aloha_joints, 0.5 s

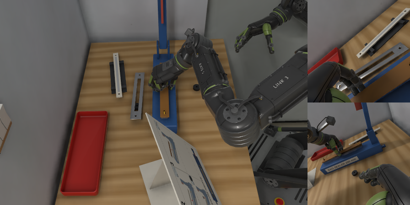R joints 2 15 -33 135 43 -68 54, 276 78 132, -34 81 -47, 94 34 -10, 96, tips 15 -12 123, 21 106 124, 4 106 125, -13 107 122, -28 104 102. L joints 42 69 -53 117 35 -84 83, 457 381 78, 1 1 -100, -79 -62 -2, 25, tips 15 -25 124, 23 -66 125, 6 -66 126, -10 -41 56, -22 -42 51. Torso joints 432. Base. Camera 25 915 839, 42 -47 -78, -78 -63 -5
[0.738, 1.208, -0.932, 2.043, 0.604, -1.459, 1.456, 0.26, 0.015, -0.025, 0.124, 0.023, -0.066, 0.125, 0.006, -0.066, 0.126, -0.010, -0.041, 0.056, -0.022, -0.042, 0.051, 0.028, 0.261, -0.579, 2.360, 0.752, -1.188, 0.937, 1.00, 0.015, -0.012, 0.123, 0.021, 0.106, 0.124, 0.004, 0.106, 0.125, -0.013, 0.107, 0.122, -0.028, 0.104, 0.102, 0.432, 0.000, 0.000, 0.000]

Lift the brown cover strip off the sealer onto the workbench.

[0.760, 1.195, -0.929, 2.035, 0.618, -1.493, 1.430, 0.11, 0.016, -0.038, 0.121, 0.023, -0.060, 0.124, 0.006, -0.059, 0.124, -0.011, -0.043, 0.055, -0.022, -0.042, 0.051, 0.028, 0.261, -0.579, 2.360, 0.752, -1.187, 0.937, 1.00, 0.015, -0.012, 0.123, 0.021, 0.106, 0.124, 0.004, 0.106, 0.125, -0.013, 0.107, 0.122, -0.028, 0.104, 0.102, 0.432, 0.000, 0.000, 0.000]
